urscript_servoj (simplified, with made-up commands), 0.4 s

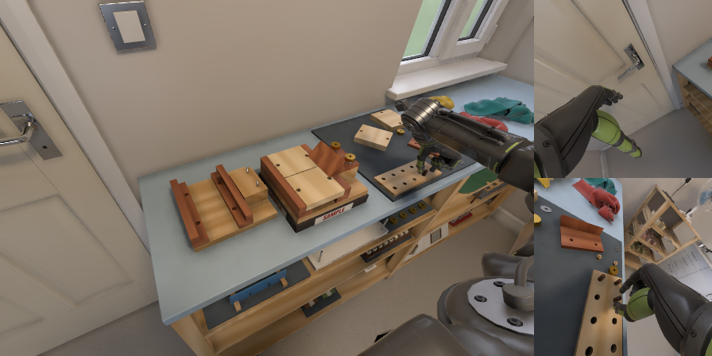R joints 52 81 -57 76 46 -94 103, 361 -700 44, -3 -6 -100, -33 -94 7, 9, tips 15 29 124, 15 64 125, 6 43 74, -10 40 66, -21 40 59. L joints 109 65 -72 101 83 -93 35, 479 329 318, 0 0 -100, -100 0 0, 96, tips 15 12 123, 21 -106 124, 4 -106 125, -13 -107 122, -28 -104 102. Torso joints 338. Base. Camera 95 -38 512, 65 -33 -69, -45 -89 0
right: servoj([0.9105, 1.4135, -0.9984, 1.3211, 0.8042, -1.6389, 1.8056])
right: rq_move(230)
right: set_thumb([0.015, 0.029, 0.124])
right: set_index([0.015, 0.064, 0.125])
right: set_middle([0.006, 0.043, 0.074])
right: set_ring([-0.010, 0.040, 0.066])
right: set_little([-0.021, 0.040, 0.059])
left: servoj([1.9095, 1.1309, -1.2644, 1.7675, 1.4553, -1.6214, 0.6144])
left: rq_move(0)
left: set_thumb([0.015, 0.012, 0.123])
left: set_index([0.021, -0.106, 0.124])
left: set_middle([0.004, -0.106, 0.125])
left: set_ring([-0.013, -0.107, 0.122])
left: set_little([-0.028, -0.104, 0.102])
set_torso([0.338])
set_base([0.000, 0.000, 0.0000])

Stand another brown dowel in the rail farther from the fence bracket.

right: servoj([0.9027, 1.4099, -1.0007, 1.3199, 0.8045, -1.6315, 1.8138])
right: rq_move(231)
right: set_thumb([0.015, 0.030, 0.124])
right: set_index([0.015, 0.063, 0.125])
right: set_middle([0.006, 0.043, 0.073])
right: set_ring([-0.010, 0.040, 0.065])
left: set_thumb([0.015, 0.011, 0.123])
set_base([0.000, 0.000, 0.0002])
